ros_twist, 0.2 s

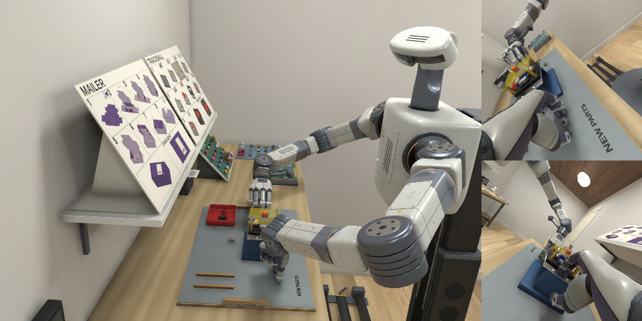R 469 -67 932, 0 59 -81, -1 81 59, 36, tips 15 21 125, 23 72 125, 7 72 125, -10 40 66, -21 39 60. L 421 171 878, 0 0 -100, -5 100 0, 30, tips 15 -24 125, 24 -70 126, 6 -69 125, -10 -40 66, -22 -39 59. Base. Camera 472 1118 1579, 6 -93 -36, -100 -8 2

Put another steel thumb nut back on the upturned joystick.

right_twist: {linear: {x: 0.000, y: 0.000, z: 0.000}, angular: {x: 0.00, y: 0.00, z: 0.00}}
right_gripper: {position: 0.022}
right_thumb: {thumb_x: 0.000, thumb_y: 0.000, thumb_z: 0.000}
right_index: {index_x: 0.000, index_y: 0.000, index_z: 0.000}
right_middle: {middle_x: 0.000, middle_y: 0.000, middle_z: 0.000}
right_ring: {ring_x: 0.000, ring_y: 0.000, ring_z: 0.000}
right_little: {little_x: 0.000, little_y: 0.000, little_z: 0.000}
left_twist: {linear: {x: 0.000, y: 0.000, z: 0.000}, angular: {x: 0.00, y: 0.00, z: 0.00}}
left_gripper: {position: 0.030}
left_thumb: {thumb_x: 0.000, thumb_y: 0.000, thumb_z: 0.000}
left_index: {index_x: 0.000, index_y: 0.000, index_z: 0.000}
left_middle: {middle_x: 0.000, middle_y: 0.000, middle_z: 0.000}
left_ring: {ring_x: 0.000, ring_y: 0.000, ring_z: 0.000}
left_little: {little_x: 0.000, little_y: 0.000, little_z: 0.000}
cmd_vel: {linear: {x: 0.000, y: 0.000}, angular: {z: 0.00}}
